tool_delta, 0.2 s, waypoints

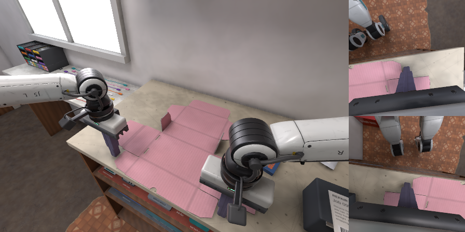R 123 457 169, 2 100 0, -87 2 49, 0. L -199 457 352, -2 100 1, -87 -2 50, 0. Base. Camera 470, 0 65 76, 100 0 0

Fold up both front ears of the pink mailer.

R500510501500501499501 L500492501500500500501 B500500500
